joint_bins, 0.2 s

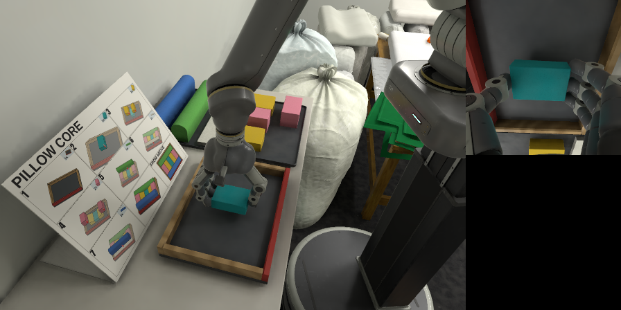R joints -9 43 2 109 -11 31 24, 561 97 974, 0 0 -100, 94 -33 0, 82, tips 0 -59 176, 30 47 178, 0 47 178, -30 47 178. Torso joints 943. Base. Camera 597 624 1572, -6 -74 -66, -100 7 2

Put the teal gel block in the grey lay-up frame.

128 130 128 127 128 127 129 112 128 128 128 128 128 128 128 128 128 128 128 128 128 128 128 128
